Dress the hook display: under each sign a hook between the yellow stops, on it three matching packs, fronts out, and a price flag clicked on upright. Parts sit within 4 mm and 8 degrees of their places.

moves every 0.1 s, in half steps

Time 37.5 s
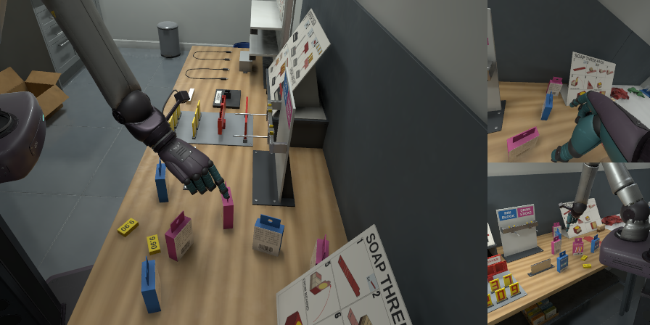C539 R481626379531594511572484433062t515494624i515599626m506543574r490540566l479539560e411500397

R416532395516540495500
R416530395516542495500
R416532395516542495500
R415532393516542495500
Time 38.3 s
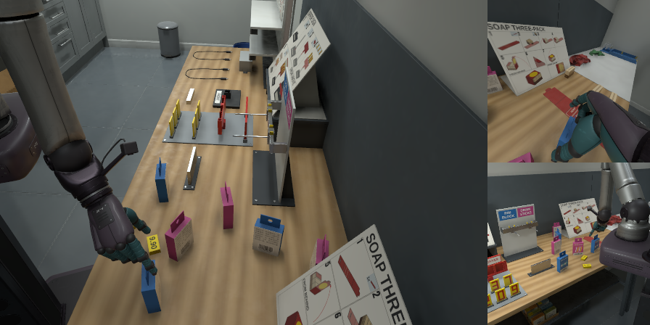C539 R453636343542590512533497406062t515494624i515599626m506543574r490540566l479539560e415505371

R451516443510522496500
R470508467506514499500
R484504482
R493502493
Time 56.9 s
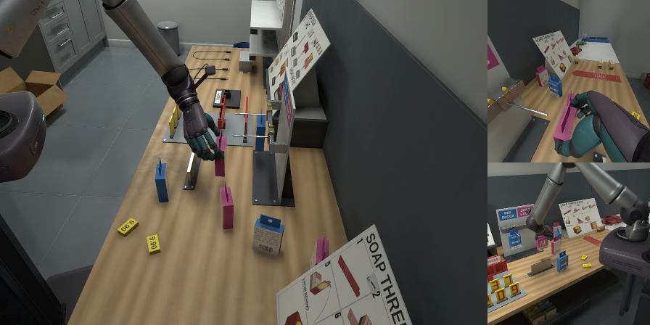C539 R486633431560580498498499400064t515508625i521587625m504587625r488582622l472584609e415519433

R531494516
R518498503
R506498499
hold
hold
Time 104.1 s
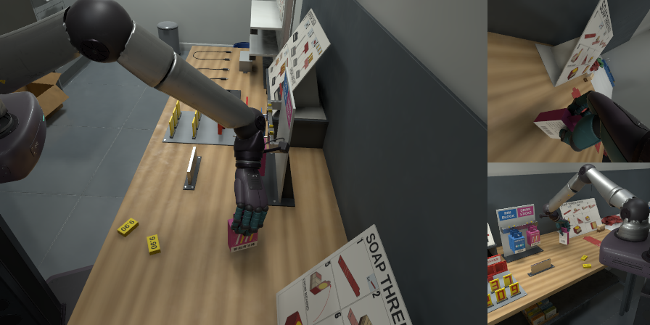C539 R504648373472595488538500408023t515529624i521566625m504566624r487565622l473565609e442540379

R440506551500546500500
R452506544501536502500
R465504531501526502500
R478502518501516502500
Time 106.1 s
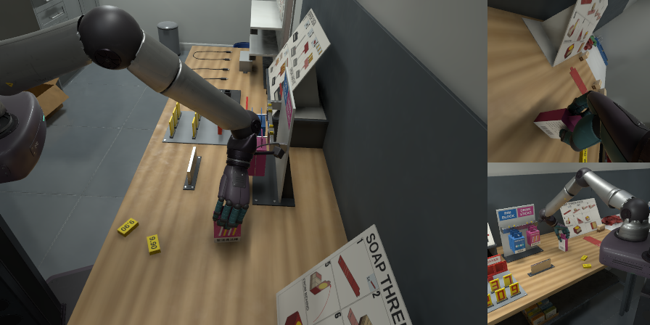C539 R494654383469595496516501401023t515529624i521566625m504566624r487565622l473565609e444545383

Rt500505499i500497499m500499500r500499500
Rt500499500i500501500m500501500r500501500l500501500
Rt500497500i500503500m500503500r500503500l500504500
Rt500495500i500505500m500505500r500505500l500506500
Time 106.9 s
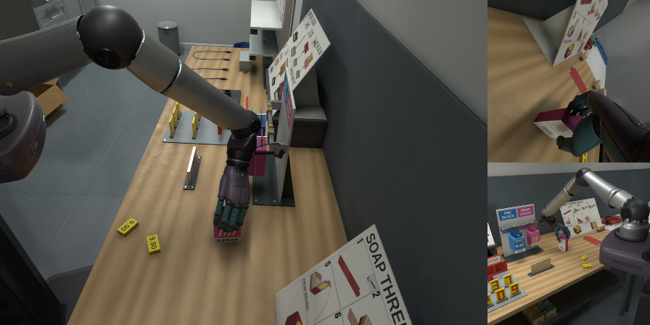C539 R494654383469595496516501401048t515515624i521578625m504577625r487579621l473580609e444545383

Rm500501500
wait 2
R507472500t500495500i500506500m500506500r500506500l500506500
R514446500502498499500t500483500i500518500m500518500r500517500l500514498
R516426499507490496500t500480500i500518500m500520500r500520500l500516496e479444492
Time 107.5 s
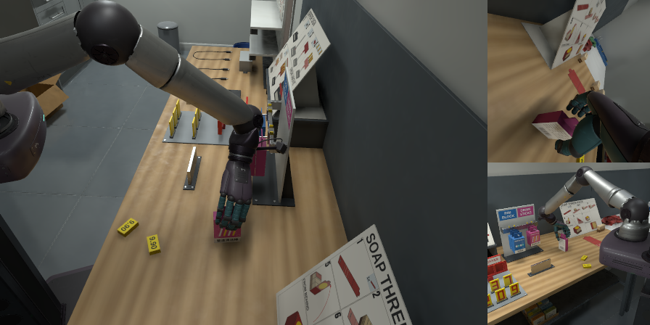C539 R496649383469595496516501401070t515505625i521590626m504590626r487590622l472591608e443543383

R509428499513480490500i500514500r500513500
R495448496519470486500r500506500l500506497
R484472493522466482500
R476490491524464482500
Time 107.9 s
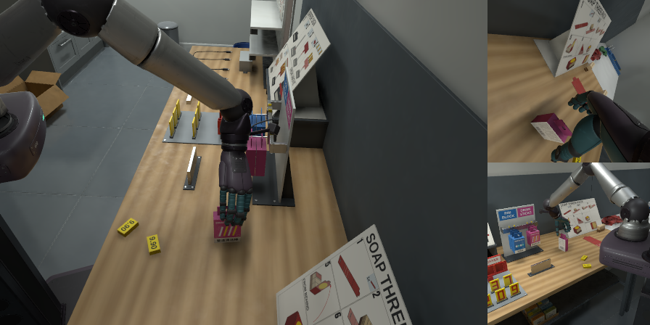C539 R496641382478597502533509406090t515494624i521599626m504599625r487600622l473597606e437530378

R474496492523462481500
R474498492523462481500
R475498494523462481500
R477498493524462482500
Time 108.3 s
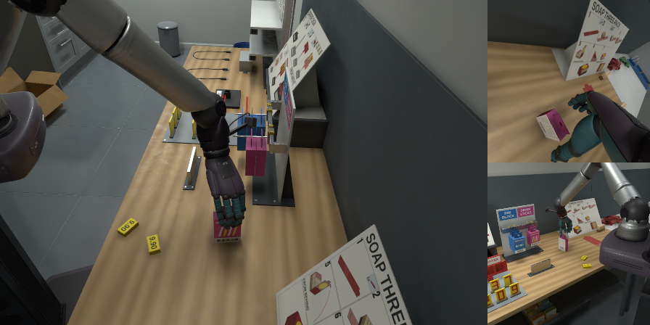C539 R492641381487599511555517418090t515494624i521599626m504599625r487600622l473597606e429521370

R478498490524462482500
R481498488524462482500
R484498489524464482500
R487498487523464481500
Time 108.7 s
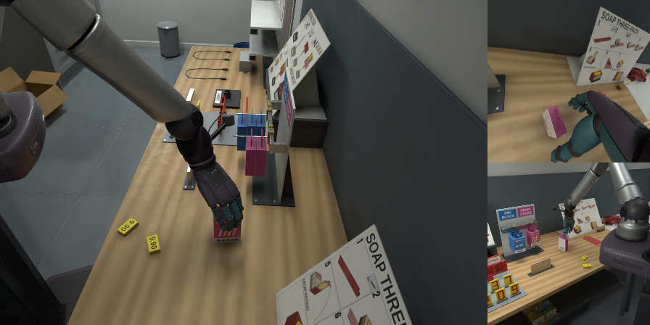C539 R490641380493597522572520433090t515494624i521599626m504599625r487600622l473597606e422516362

R490500487523462481500
R493498485525462480500
R498498485526462481500
R501498483524462482500
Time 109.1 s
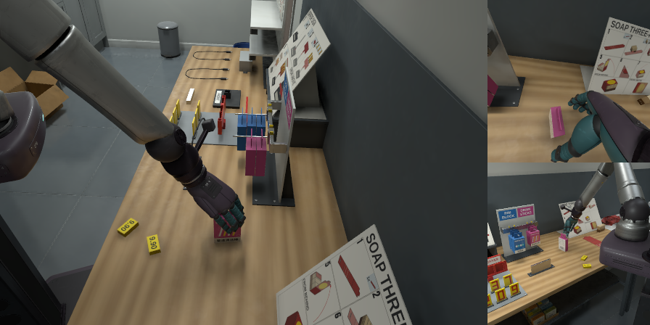C539 R489641378497593536588519457090t515494624i521599626m504599625r487600622l473597606e418515354

R505498481524462482500
R509500480524462482500
R511500479525464480500
R513500480525464480500
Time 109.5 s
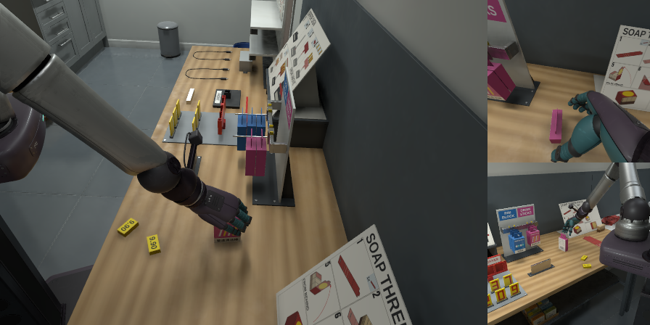C539 R491641376497587548597514481090t515494624i521599626m504599625r487600622l473597606e414521342

R513498480525464480500
R512498481523464481500
R510498482523466484500
R508500486518472487500
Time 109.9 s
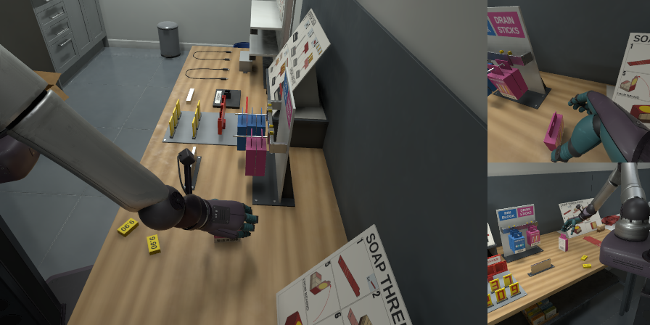C539 R493640373495580559600504503090t515494624i521599626m504599625r487600622l473597606e414529335

R504500488513480490500
R501498494507488493500
hold
R498498501502496499500
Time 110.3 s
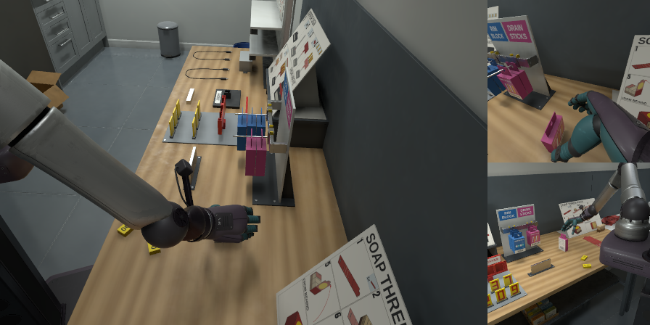C539 R494640371493578562599500511090t515494624i521599626m504599625r487600622l473597606e415533332

hold
hold
hold
hold
R496518517t500504500i500496500m500496500r500496500l499499500
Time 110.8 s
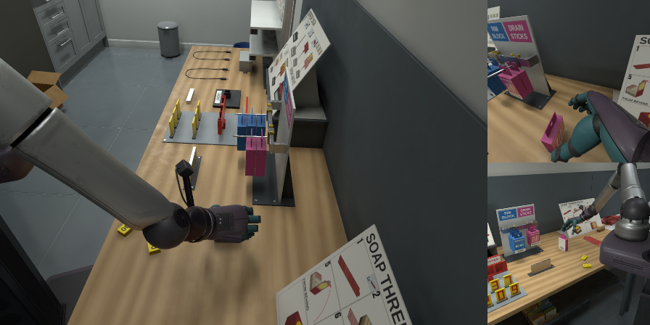C539 R494641372493578562599500511090t515494624i521599626m504599625r487600622l473597606e415534333

R494538532502498499500
R494552544t500502500i500501500m500499500e520542495
R493552542500498500500t500508501i500498500m500498500r500495500l500499500
R493546537t500505500i500496500m500495500
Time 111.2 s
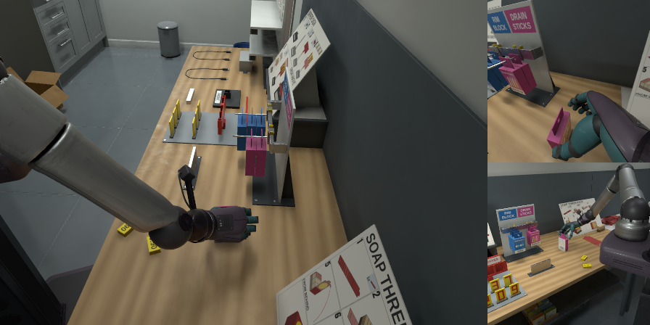C539 R493649378492577563599500513080t515501625i521596626m504595625r487594622l473591609e418540332

R492540533i500497500m500495500
R495526522i500497499l499503499
Rt500504500i500498500m500499500
Rt500512500i500494500m500496500
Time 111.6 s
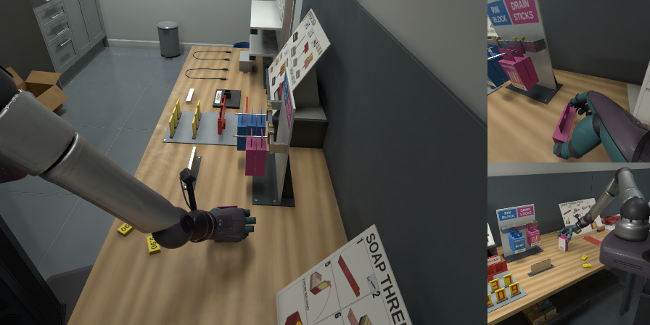C539 R493654381492578563599500513073t515504625i521592625m504591625r487592622l473591609e420544331

Rt500504500i500495500m500495500r500496500l500495501
Rt500499500m500495500l500495501
Rt500506500i500498500m500498500r500494500l500498500
Rt501517499i500495501m500498500
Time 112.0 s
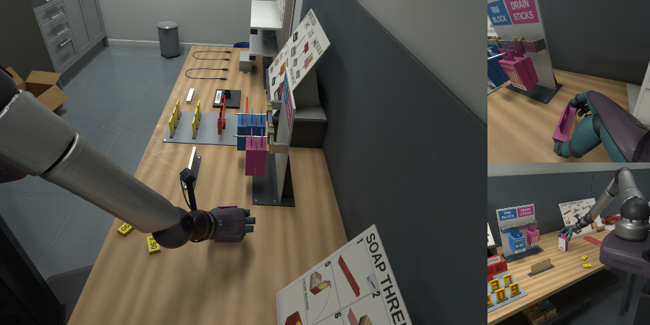C539 R493654381492578563599500513067t515506625i521588625m504588625r487588622l474583611e420544331

Rt501525497i500492500m500497499
Rt501521498i500490500m500495499
Rt501520498i500486500m500491499r500498500l499501499
Ri500485500m500489500r500497500l499501499
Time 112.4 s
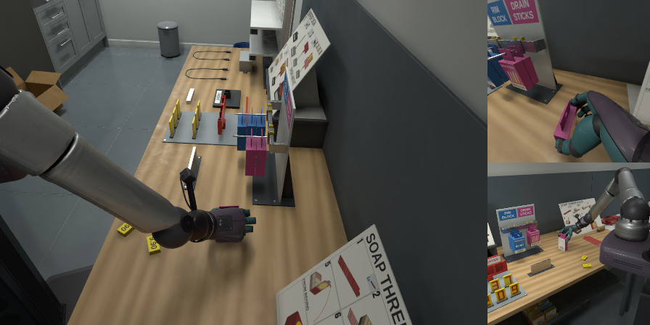C539 R493654381492578562599500513064t515511624i521590625m504590625r487585622l474583611e420544331

Rm500490499l499501498
Rt501521497
R497494502
R497470502
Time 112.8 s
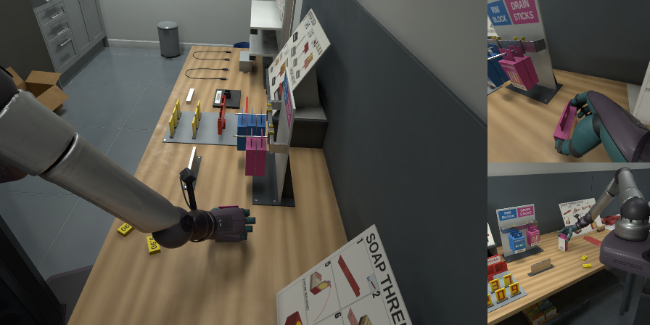C539 R493653382492578563599500513064t515510624i521589626m504589625r487583622l473584609e420544331

R496444505499504503500
R495434515496514509500
R492444529495526519500
R491462539494534525500
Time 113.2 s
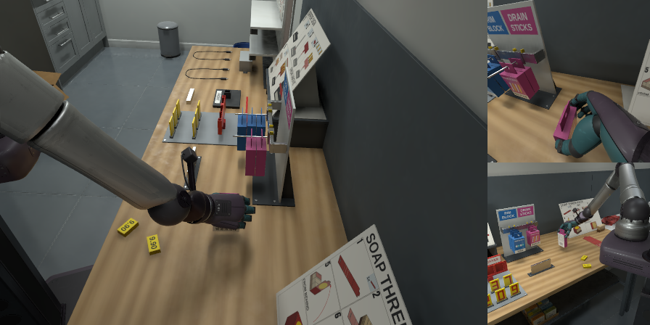C539 R492644384492578562600507503064t515510624i521589626m504589625r487583622l473584609e418534334

R490478541491538527500
R490486541488538526500
R490488544487540525500
R490486544486540523500r501497499
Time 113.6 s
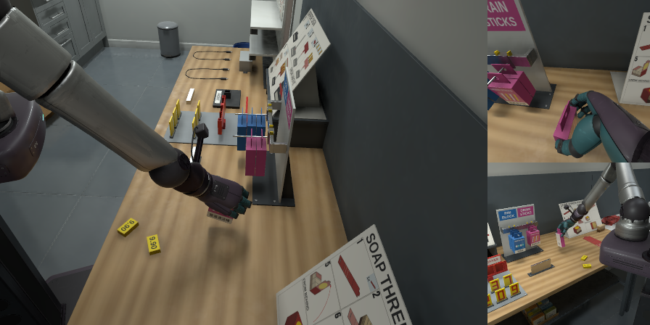C539 R491641391494581558595522479064t515510624i521589626m504589625r487583622l473584609e419525344

R489486547485540521500
R489486547484540519500
R488488550483542518500r500502501
R488486550480542513500e511470575
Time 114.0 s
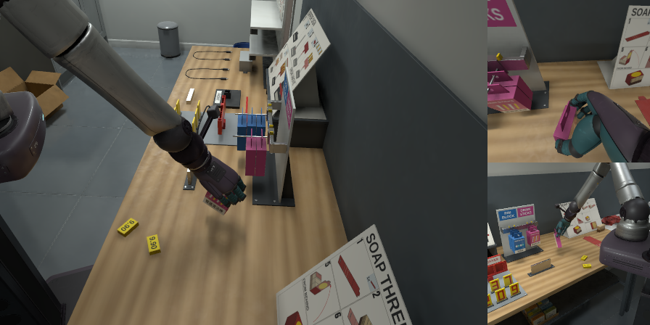C539 R490639399498586552584529454064t515510624i521589626m504589625r488582622l473584609e421516359

R485486552480542510500e510480565
R485486552479544504500r500499500e511486564
R485488552481544500500
R486486553482544494500
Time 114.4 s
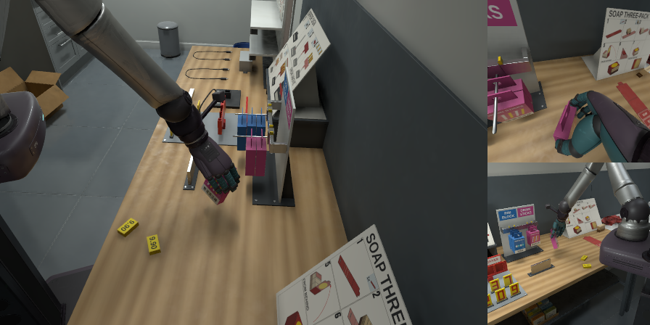C539 R488638407508591540568524431064t515510624i521589626m504589625r487582622l473584609e423513370

R486486553483544492500
R485486552484544486500
R485488552485542483500
R486490549487542480500
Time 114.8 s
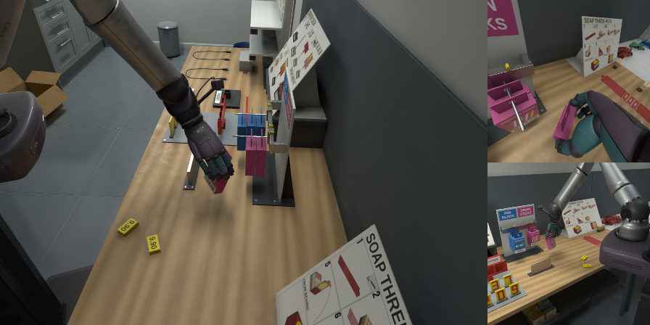C539 R487636415522593529551514415064t515510624i521589626m504589625r487582622l473584609e426513383

R487490548489542479500
R486490546492542476500
R486490546494540475500
R487492543497540472500
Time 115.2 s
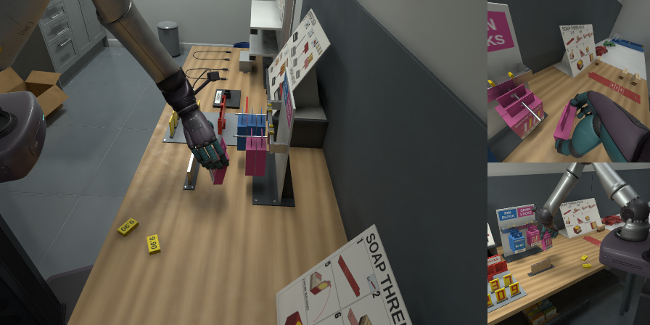C539 R486634424543589515527503404064t515510624i521589626m504589625r487582622l473584609e428516396

R487492543498538471500
R490492541501538471500
R495492538502536473500
R510494527502528480500
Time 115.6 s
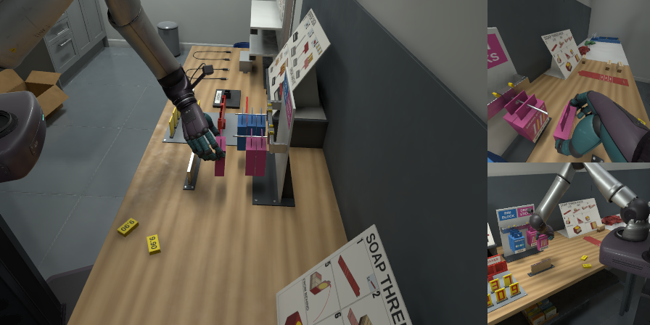C539 R485632430558582505508500400064t515510624i521589626m504589625r487582622l473584609e430521408

R519498516500518486500
R523498507500510493500
R515498502
R507498500
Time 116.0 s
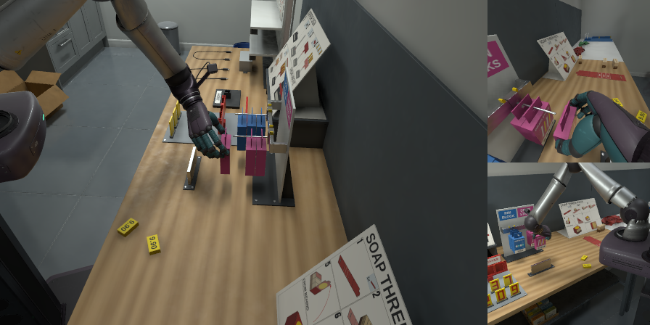C539 R489632432563578499499500400064t515510624i521589626m504589625r487582622l473584609e431525411

R502498499502500499500
hold
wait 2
Rt502522497i499487499m501491499
hold
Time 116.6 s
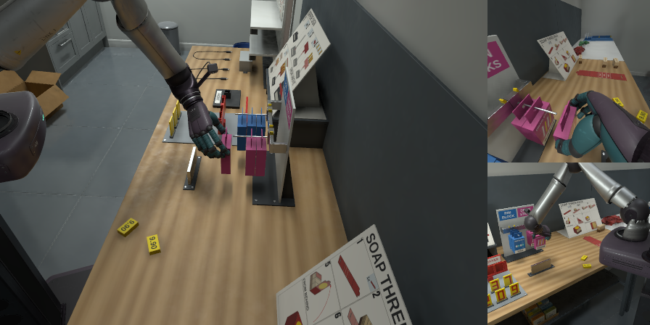C539 R489632432563578500499501400064t515510624i521589626m504589625r487582622l473584609e431525411

R500500496
hold
hold
R514498500498500501500
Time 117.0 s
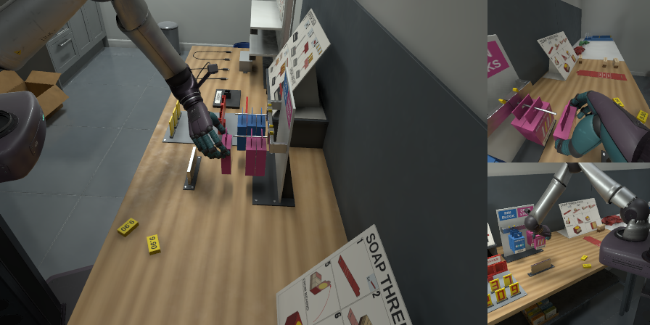C539 R489632432563578500499501400064t516510624i521589625m504589625r487581622l473584609e432525411

R530498503497500502500
R542498502
R542498500
R538500497
